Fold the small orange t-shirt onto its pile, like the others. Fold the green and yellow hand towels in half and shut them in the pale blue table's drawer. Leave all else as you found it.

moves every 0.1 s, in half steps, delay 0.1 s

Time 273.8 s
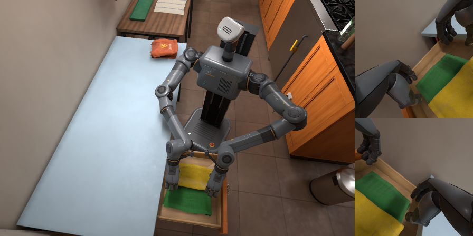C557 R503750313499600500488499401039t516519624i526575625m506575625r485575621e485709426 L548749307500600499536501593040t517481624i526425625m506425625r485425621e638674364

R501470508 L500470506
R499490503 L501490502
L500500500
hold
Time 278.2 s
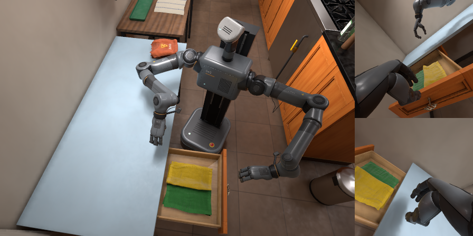C557 R483726361500600500475500403039t516519624i526575625m506575625r485575621e454704466 L594746319462593498592538505021t517472623i525435625m506434625r486434621e678686390

L498498501500502500500e509534507
Le509542505
Le509550505
Le508556510
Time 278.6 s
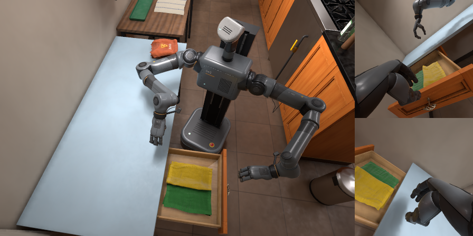C557 R483726361500600500475500403039t516519624i526575625m506575625r485575621e454704466 L593746319462593498593538505021t517472623i525435625m506434625r486434621e680695391

L498500501e503562507
Le502562510
Le497566510
R498498505500502500500 L502508504498500505500t500499500i500502500r500501500e495570515
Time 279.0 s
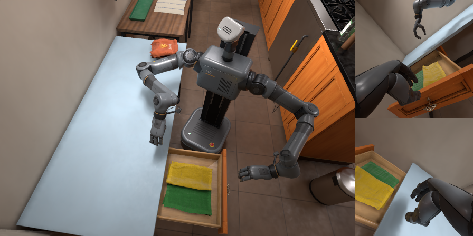C557 R483726361500600500475500403039t516519624i526575625m506575625r485575621e454704466 L593746319462593498593538505021t517472623i525435625m506434625r486434621e680709393

R494496517 L503528514499498518500t500495499i500504499m500502499
R492494527 L507544523498496527500t500500501i500501500m500501500r500502500
R490492530500502500500 L510546524496496532500t500497499i500502499m500502499
R490492530 L509546522496496532500t500501500i500501500m500501500
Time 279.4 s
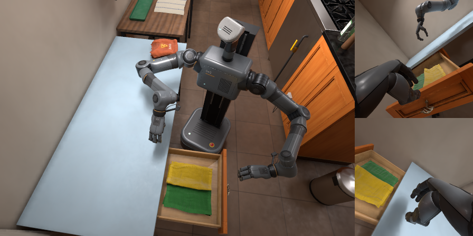C557 R482725366500600499473499404039t516519624i526575625m506575625r485575621e453703471 L594753323446584495584554506017t517470623i525437624m506436624r486436621e681724402

R490494528502502499500 L509550522498496531500t500498500r500501500
R490494528 L507550523498498531500t500494499i500503500m500501500r500502500
R490492528500502500500 L507548523498498531500t500498501i500501501m500502501e478560541
R488492529 L507548523498496531500t500496499i500502499m500501500r500502500
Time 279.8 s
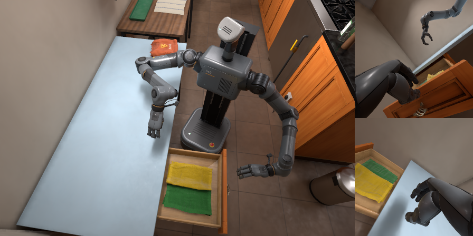C557 R479723372500600500472500404039t516519624i526575625m506575625r485575621e452702477 L596763327428569492569572507011t517466623i525439624m506437624r486438621e677739412

R490492530500502500500 L508550525497498529500t500502501i500501500
R492494527 L502552521497498529500t500499500i500502500m500501500
R491494525 L490558517499498529500t501494498i500504499m500502499
R491496525 L477564513498498527500t500501500i500499500m500499500
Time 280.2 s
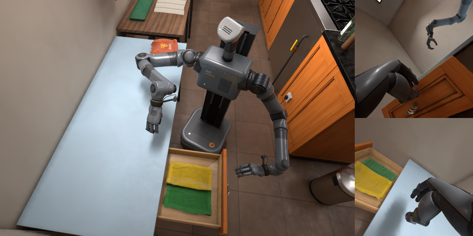C557 R477722379500600499471499404039t516519624i526575625m506575625r485575621e451700484 L595775332414551489550586506008t517465623i525442624m506438624r486439621e668752418

R490494523 L474566515495498526500m500501500e446540500
R492494518 L477552513498498520500t499504501i500497501m500501501
L490526506500500511500
R499500503 L498506501499500503500
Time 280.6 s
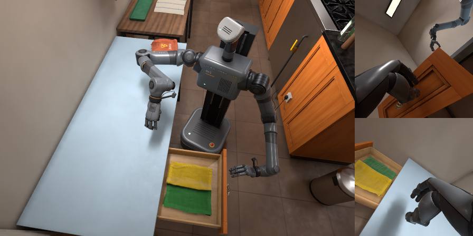C557 R476721382500600500471500404039t516519624i526575625m506575625r485575621e451698489 L590785334408537487536593505011t517467623i525439625m506439625r486439621e658758418

hold
hold
L494500500
L486500502
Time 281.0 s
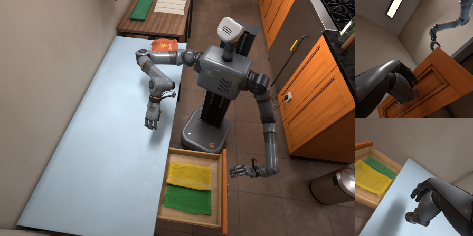C557 R476721383500600500471500404039t516519624i526575625m506575625r485575621e451698489 L590785334408537487537593505011t517467623i525439625m506440625r486439621e658758418

L479500502
L480502504
L482502503
L482502503
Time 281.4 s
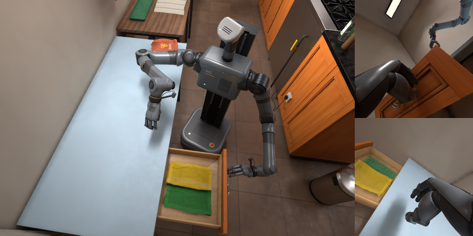C557 R476721382500600500471500404039t516519624i526575625m506575625r485575621e451698489 L586785335408537487537593505011t517467623i525439625m506440625r486439621e657759418

L484500502
L486500502
L486500502
L486500502
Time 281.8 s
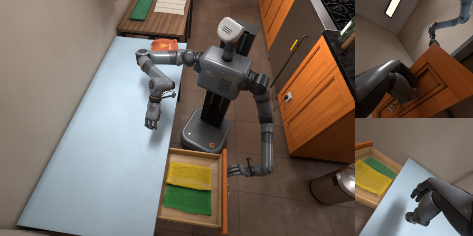C557 R476721382500600500471500404039t516519624i526575625m506575625r485575621e451698489 L582785335408537487537593505010t517467623i525440625m506440625r486439621e655760419

L486498502
L484498502
L480500504
L476500503i500497501m500497501
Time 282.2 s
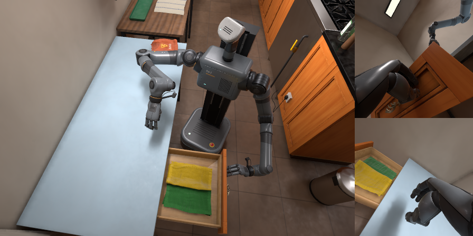C557 R476721382500600500471500404039t516519624i526575625m506575625r485575621e451698488 L581785335408537486536593505008t517467623i524442624m506442624r486439621e655760419

R496500502 L469500504
L465500505i500496501e496500495
L465500505m500496501
L467498505i500495501
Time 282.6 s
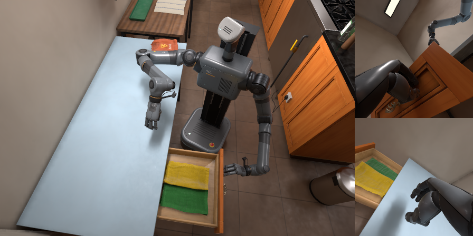C557 R476721382500600500471500404039t516519624i526575625m506575625r485575621e451698489 L575785336408537486536593505009t517467623i525441624m506441624r486439621e653761419

L465498504
L465498504m500496501
R500500500 L459498506i500495501m500495502
L451498507
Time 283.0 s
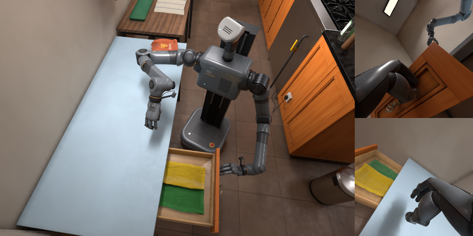C557 R476721382500600500471500404039t516519624i526575625m506575625r485575621e451698489 L569785337408537487536593505009t517467623i525441624m506441624r486439621e651762419

L447498507i500494501
L448498506
L448498506i500494502
L446496505
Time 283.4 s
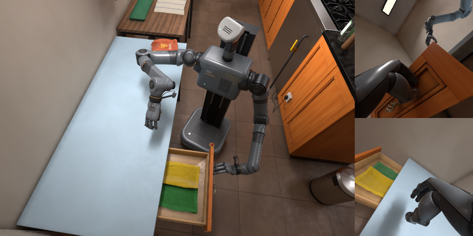C557 R476721382500600500471500404039t516519624i526575625m506575625r485575621e451698489 L560786338408537487536593505010t517467623i525440624m506440624r486439621e647764418

L446496505m500496502e485504491
L447496507
L448496506
L448496506
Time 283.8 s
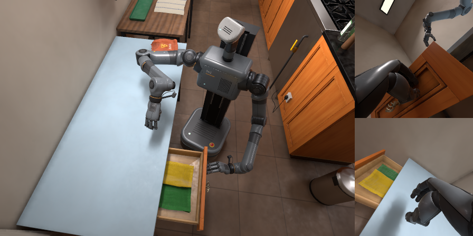C557 R476721382500600500471500404039t516519624i526575625m506575625r485575621e451698489 L549786339408537487537593505011t517467623i525440625m506440625r486439621e643765417

L448496506
L448496504m500496501
L446496505
L446498505
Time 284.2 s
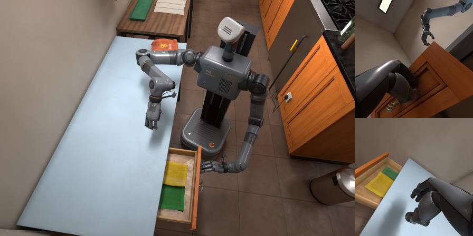C557 R476721382500600500471500404039t516519624i526575625m506575625r485575621e451698489 L539786341408537487536593505010t517467623i525440625m506440625r486439621e638766416

L448498506
L448496506e480500487
L448496506i500495500
L448496504
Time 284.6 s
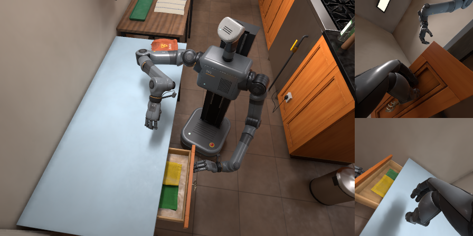C557 R476721382500600500471500404039t516519624i526575625m506575625r485575621e451698489 L531786342408537487536593505010t517467623i525440625m506440625r486439621e634766414

L448498504
L447498507
L447496507m500497501
L446496505i500495502
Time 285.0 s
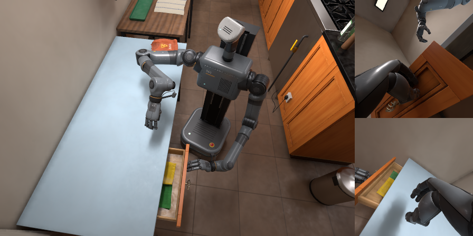C557 R476721382500600500471500404039t516519624i526575625m506575625r485575621e451698489 L521786343408537487536593505011t517467623i525440624m506439625r486439621e627767413

L448496504e474496485
L448496506e480494478
L448496506e481492475
L448498506e475494480
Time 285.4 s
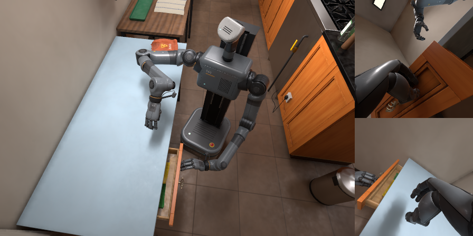C557 R476721382500600500471500404039t516519624i526575625m506575625r485575621e451698489 L512785344408537487536593505010t517467623i525440625m506440625r486439621e623766410

L448498504
L450496505
L458496504
L467496503
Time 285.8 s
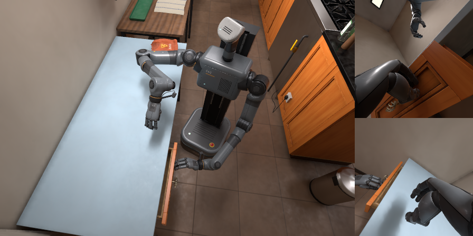C557 R476721382500600500471500404039t516519624i526575625m506575625r485575621e451698489 L503786345408537487536593505011t517467623i525440625m506440625r486439621e617765408

L471496503m500497501
L473496502
L473496502
L471496503
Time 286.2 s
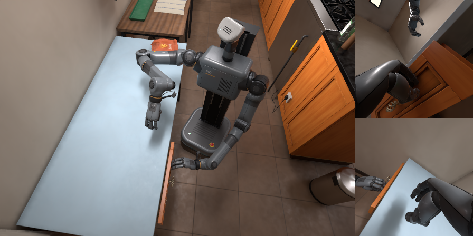C557 R476721382500600500471500404039t516519624i526575625m506575625r485575621e451698489 L499785346408537487536593505011t517467623i525440625m506440625r486439621e613765407

L471496503
L473496502
L481496501
hold
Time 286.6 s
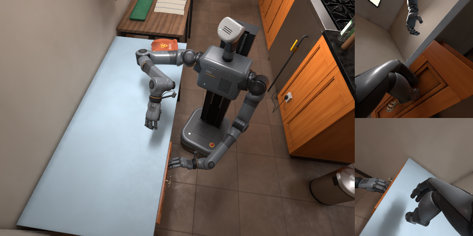C557 R476721382500600500471500404039t516519624i526575625m506575625r485575621e451698489 L495785346408537487537593505011t517467623i525440625m506440625r486439621e610764407

hold
L487496499
L478496500
L475496502m500497501
L477496501
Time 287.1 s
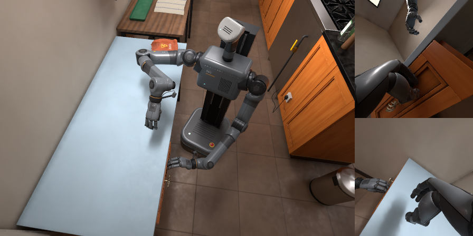C557 R476721382500600500471500404039t516519624i526575625m506575625r485575621e451698489 L493785346408537487537593505011t517467623i525440625m506440625r486439621e608763406

Li500495500
L494496500
hold
hold
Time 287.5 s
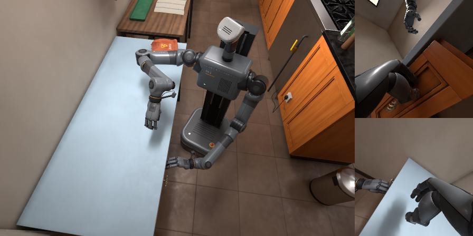C557 R476721382500600500471500404039t516519624i526575625m506575625r485575621e451698489 L491785347408537487537593505011t517467623i525439624m506439625r486439621e607763406

L492498501m500499500
L487498501
L488496503i500496502
hold
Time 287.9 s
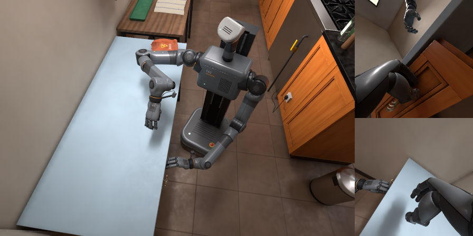C557 R476721382500600500471500404039t516519624i526575625m506575625r485575621e451698489 L490785347408537487537593505011t517467623i525440624m506440624r486439621e606763406

L492498501
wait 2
L487498501i500496501
L482498503
hold
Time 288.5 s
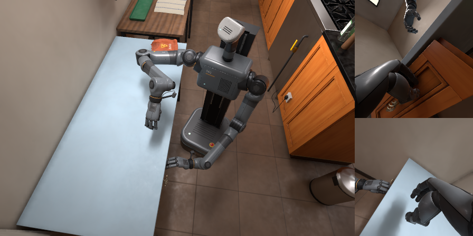C557 R476721382500600500471500404039t516519624i526575625m506575625r485575621e451698488 L490785346408537487536593505010t517467623i525441625m506441624r486439621e605763406

R496502502 L482498503m500497502
R494502502
Li501494501
R496502500 L486500503i501493501m500496502
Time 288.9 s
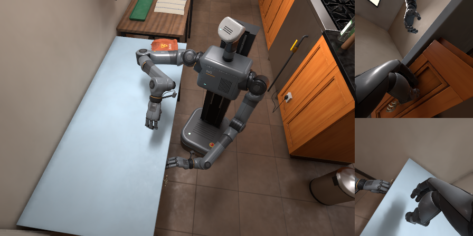C557 R476721383500600500471500404039t516519624i526575625m506575625r485575621e451698489 L489785346408536486536593505009t517467623i525442624m506442624r486439621e605762406

L499498503e512500493
L515498500i501492502m500495502
L530496499
R503498501 L540496499m500499500
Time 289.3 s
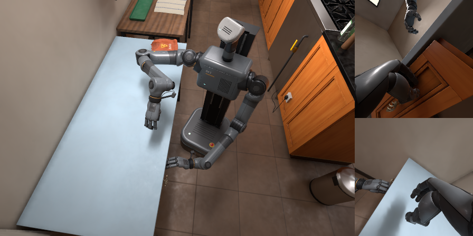C557 R475721383500600500471500404039t516519624i526575625m506575625r485575621e451698489 L491785347408537487536593505013t517467623i525437625m506437626r486439621e609763406

R504498498 L543500495i500502500m500502499
R503500497t500497500i500502500m500502500r500502500 L543500495t500503501i500502499m500499499r500497500
Rt500496500i500503500m500503500r500503500 L547494498501498497500t500505501i500500499m500497499r500495500
Rt500498500i500502500m500502500r500502500 L551488503502496495500t500503500i500500499m500498499r500497500
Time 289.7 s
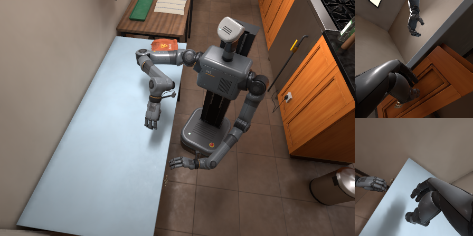C557 R476721382500600500471500404041t516518624i526576625m506576625r485576621e451698489 L501784346408537487537593505015t517468624i525436625m506437625r486438621e618765408

Rt500495500i500505500m500505500r500505500 L552484505501496493500t500507500i501495500m500494500r499494500e564502509
Rt500498500i500502500m500502500r500502500 L552484507501498493500t500502500i500499500m500499500r500499500e565498506
Rt501493500i501506500m500506500r499506500 L551484508502498495500t500506500i501494500m500494500r499494500e561496507
R498500501t501498500i500501500m500501500r500501500 L548484506500498496500t500501500i500499500m500499500r500499500
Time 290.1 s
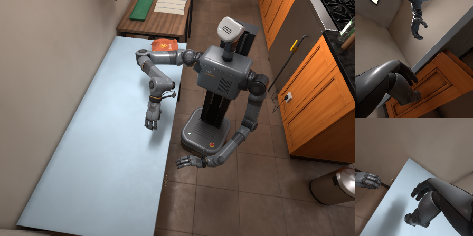C557 R476721382500600500471500404049t516514624i527580625m506580625r484580621e451698488 L513781347411543485542591507024t516473624i525433625m506433625r486433621e632765411

Rt500493500i501506500m500506500r499506500 L550484506500498494500t500507500i501493500m500493500r499493500
Rt500498500i500502500m500502500r500502500 L552486505501498493500t500501500i500499500m500499500r500499500
Rt500493500i501507500m500507500r499507500 L552484505502496495500t500506500i501494500m500494500r499494500
Rt500498500i500502500m500502500r500502500 L552484505500496496500t500501500i500499500m500499500r500499500
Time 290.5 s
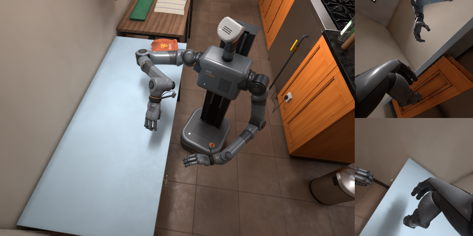C557 R476721382500600500471500404059t517509624i527584625m506584625r484585621e451698488 L524778348413547483546588509033t516478624i526428625m506428625r485428621e645763413

Rt500493500i501507500m500507500r499507500 L552484505500498494500t500507500i501494500m500494500r499494500
Rt500497500i500502500m500503500r500502500 L552484505501498493500t500501500i500499500m500499500r500499500e557474503
Rt500493500i501507500m500507500r499507500 L552486505502496495500t500506500i501494500m500494500r499494500e555472503
Rt500493500i501506500m500507500r499507500 L547486505502498495500t500510500i501491500m500490500r499491500e549476508
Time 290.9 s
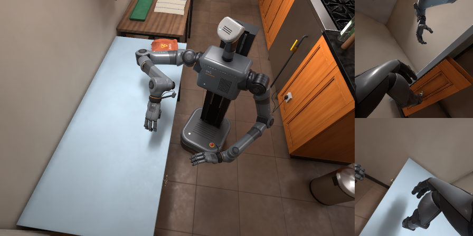C557 R476721382500600500471500404072t517503624i528591625m506591625r483591621e451698489 L537774349416551481550586511042t516482624i526424625m506424625r485423621e657758414

L529490503t500515500i501485500m500485500r499486500e526486507
L509496501499500498500t500518500i502483500m500483500r499484500
Ri500501500 Lr499488500
hold
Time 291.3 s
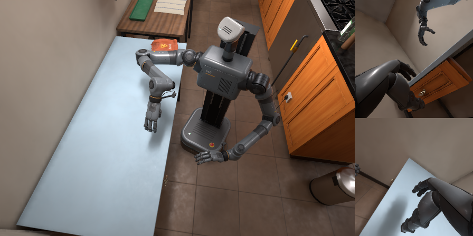C557 R476721382500600500471500404083t517497624i528596625m506597625r483597621e451698489 L541773349417553481552585512076t516499624i528407625m506407625r483408621e661755415

hold
hold
hold
hold
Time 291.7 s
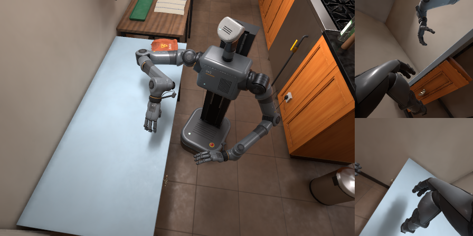C557 R476721382500600500471500404083t517497624i528596625m506597625r483597621e451698489 L541773349417553481552585511084t516504624i528403625m506403625r483404621e661755415

hold
hold
hold
hold
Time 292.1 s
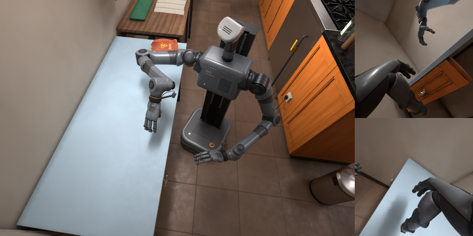C557 R476721382500600500471500404083t517497624i528596625m506597625r483597621e451698489 L541773349417553481552585512084t516504624i528403625m506403625r483404621e661756415

done
